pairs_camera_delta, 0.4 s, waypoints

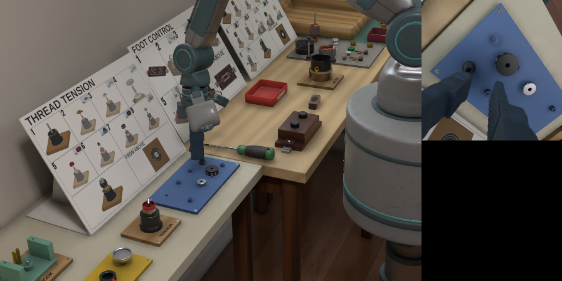R -34 35 1762, 3 95 31, 8 31 -95, 27. Camera 915, -5 -88 -47

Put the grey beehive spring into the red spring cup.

position x=+12 y=+0 z=+28 rotation rx=-1.4 ry=+0.9 rz=-1.6
